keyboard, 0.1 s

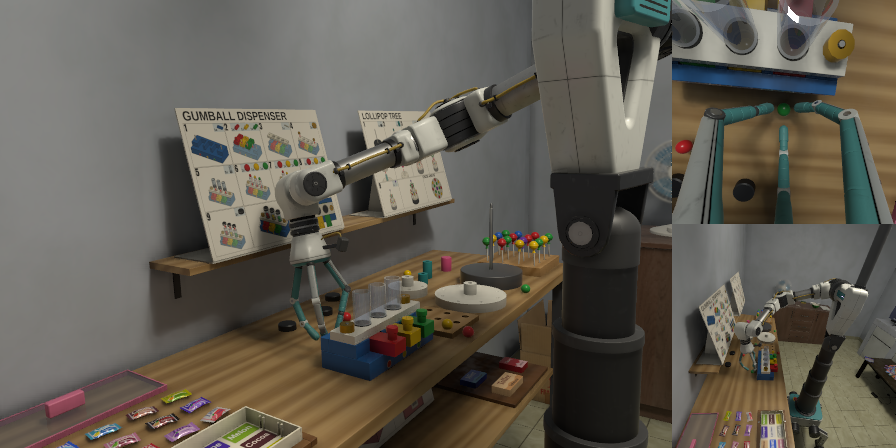R -36 395 1070, 16 97 -17, -87 6 -48, 36, tips 0 -25 199, 21 12 200, -21 12 199. Base. Camera 1235, -1 16 99, 100 4 0

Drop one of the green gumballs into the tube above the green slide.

> d1 f6 s1 x5 thumb 0 3 0 index -4 -2 -1 middle 4 -2 -1
